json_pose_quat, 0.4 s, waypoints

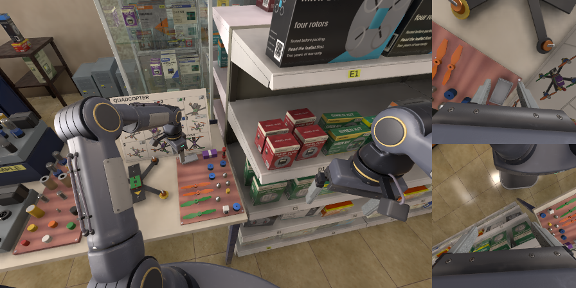R 307 -205 305, 0 0 -100, 0 100 0, 110. L 544 304 67, 0 0 -100, 60 80 0, 54. Base. Camera 51 18 701, 68 16 -72, 23 -97 0
{"right": {"position": [0.307, -0.205, 0.305], "rotation": [0.001, 0.000, -1.000, 0.000], "gripper": 0.110}, "left": {"position": [0.544, 0.304, 0.067], "rotation": [0.001, -0.318, -0.948, 0.001], "gripper": 0.054}, "base": [0.000, 0.000, 0.000]}

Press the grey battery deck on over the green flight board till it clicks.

{"left": {"position": [0.579, 0.272, 0.044], "rotation": [0.002, -0.460, -0.888, -0.001]}}
